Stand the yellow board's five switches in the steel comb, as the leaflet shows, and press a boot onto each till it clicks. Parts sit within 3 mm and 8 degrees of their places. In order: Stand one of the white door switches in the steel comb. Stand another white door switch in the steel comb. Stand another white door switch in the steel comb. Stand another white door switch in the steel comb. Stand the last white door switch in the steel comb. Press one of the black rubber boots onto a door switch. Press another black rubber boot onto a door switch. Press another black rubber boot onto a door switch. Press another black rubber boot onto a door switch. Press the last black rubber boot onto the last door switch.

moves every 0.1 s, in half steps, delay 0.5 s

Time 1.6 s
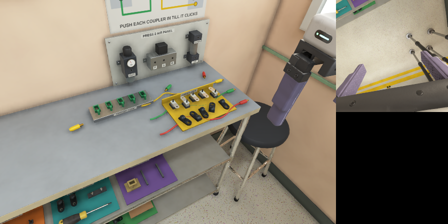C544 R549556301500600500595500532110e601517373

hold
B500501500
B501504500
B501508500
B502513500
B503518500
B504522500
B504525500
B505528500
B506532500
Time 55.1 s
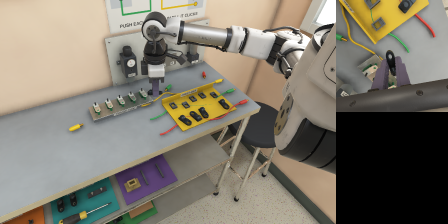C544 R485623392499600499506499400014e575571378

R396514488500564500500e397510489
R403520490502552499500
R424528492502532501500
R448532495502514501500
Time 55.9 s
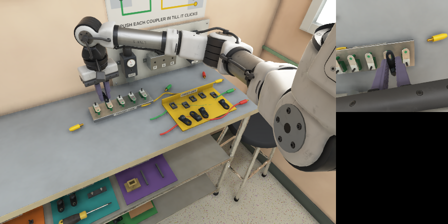C544 R442626387500600500416500445014e532574379

R500500500
R500506500
R502514499
R502520499
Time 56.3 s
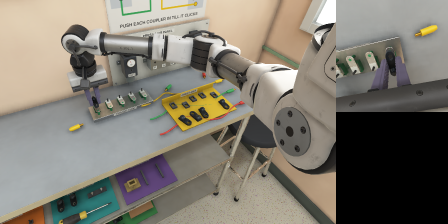C544 R435631386499600501413500451016e526575377

R502520499
R500516500
R500514500
R500512500
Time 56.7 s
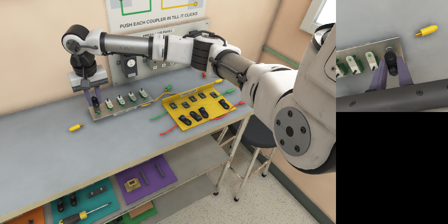C544 R435631386499600501413500451020e526575377

hold
hold
hold
R500512500
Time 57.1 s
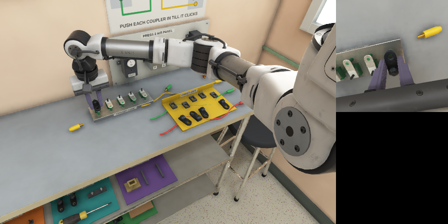C544 R435634386499600501413500451022e526577377

R500522500
R500530500
R500536500
R500536500
R500534500
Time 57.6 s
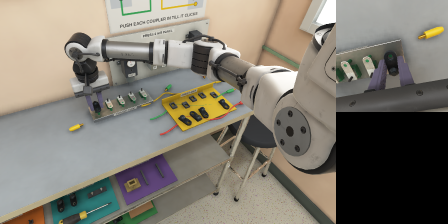C544 R435636386499600501413500451022e526578377

R500520500
R500506500
R500502500
hold
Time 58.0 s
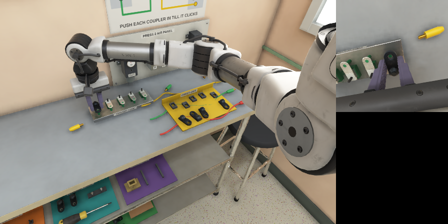C544 R435636386499600502413499451023e526578376

hold
R500502500500500500510
R500502500500500500507
hold
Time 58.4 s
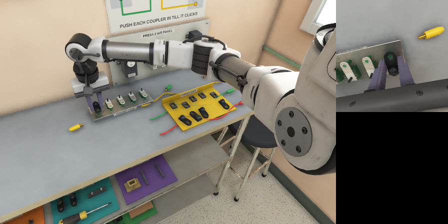C544 R435636386499600501413500451023e526578377

hold
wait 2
R500484500
R500456500
R519442494
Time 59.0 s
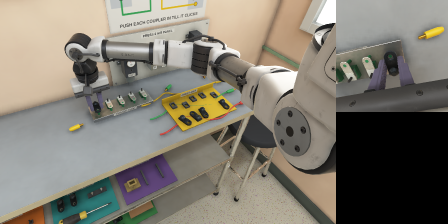C544 R435636386499600501413500451023e526578377

R552450484500498500500
R589464475498494499500e586508514
R614468470498490499500e608510511
R631472469498488501500
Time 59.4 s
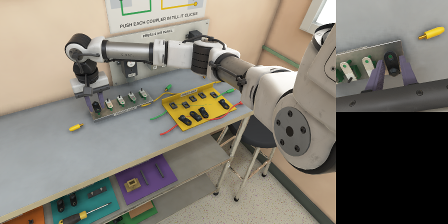C544 R435636386499600501413500451030e526577377

R638480473500486500500e638490500
R642494480498484499500e644474492
R643508488498484499500
R643520497498484499500
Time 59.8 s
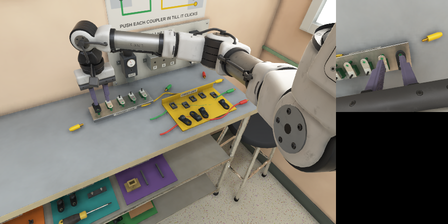C544 R445626383499600501414500449030e535575379

R642532501498484499500
R633538504499486498500
R621542505499488498500e612514435
R597542504499490498500e586516440
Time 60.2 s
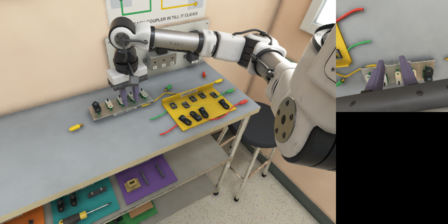C544 R472622378499600501419500441030e562573380

R570544504
R540534502
R518518503500500500500
hold
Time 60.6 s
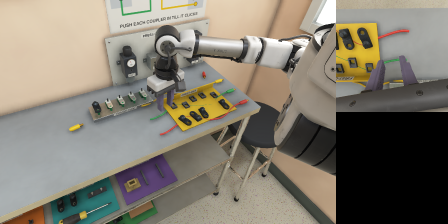C544 R500627379499600500426500433030e591574371

hold
hold
R499516498
R501532498
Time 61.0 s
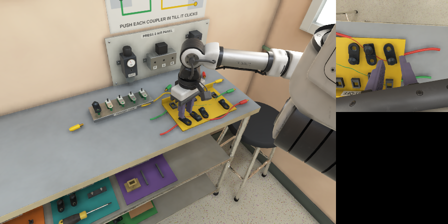C544 R515635379500600500429500430030e604577361

R501538498
R500532500
R500520500
R500510500
R500504500
